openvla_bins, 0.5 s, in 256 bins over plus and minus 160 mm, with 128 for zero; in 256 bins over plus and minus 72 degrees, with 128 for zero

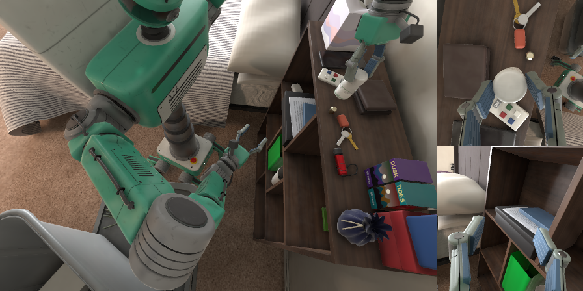R 131 -40 696, 66 -67 33, 75 62 -24, 66. L 359 -183 498, 8 69 72, -95 27 -15, 43. Base. Camera 1582, 3 -39 -92

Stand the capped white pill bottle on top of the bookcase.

128 128 128 128 128 128 146 128 131 134 128 128 128 73 128 128 128
